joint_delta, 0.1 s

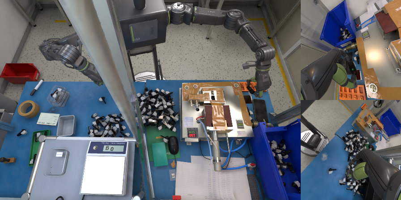R joints 97 70 -64 110 114 -100 -30, 365 -303 258, -3 -28 -96, 24 93 -28, 6, tips 15 32 125, 15 62 126, 6 43 75, -10 40 66, -21 39 59. L joints 94 68 -85 69 84 -65 8, 563 514 152, -7 -1 -100, -99 -11 7, 32, tips 15 -13 111, 16 -75 108, 6 -45 63, -10 -43 56, -22 -41 51. Torso joints 445. Base. Camera 877 -113 1014, -41 6 -91, 22 98 -3

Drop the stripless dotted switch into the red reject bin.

Rt500500499i500500500m500500500r500500500l500500500 L481486509412506516460485t500491498i501508498m500500500r500501501l500500500 B500500500
